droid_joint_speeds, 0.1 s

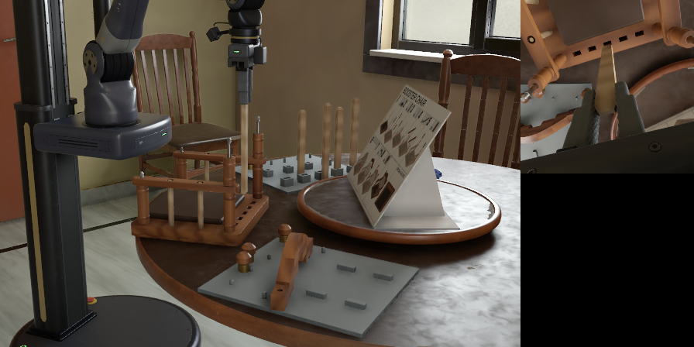R joints 21 39 67 0 74 -29, 548 -186 300, 0 0 -100, -13 99 0, 19. Torso joints 546. Base. Camera 1131 -1525 535, -36 89 -27, 93 38 1

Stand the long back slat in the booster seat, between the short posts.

[0.01, 0.08, 0.11, 0.00, -0.19, -0.01, 1.00, 0.000, 0.000, 0.000, 0.00]
